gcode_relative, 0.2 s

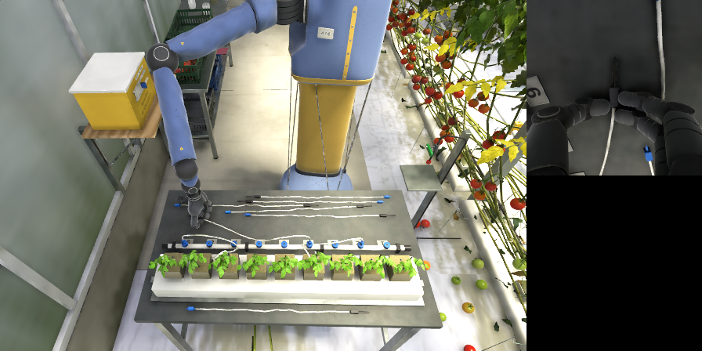R 754 -532 782, 0 0 -100, -99 17 0, 9, tips 0 -18 158, 15 15 160, -15 12 160. Base. Camera 1507 -84 2056, -63 -13 -77, -15 99 -4

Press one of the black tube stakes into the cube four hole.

G91 G1 X0.0 Y0.0 Z0.0 A0.0 B0.0 C0.0 S8.1
M100 (middle) 0.0 -2.6 0.3
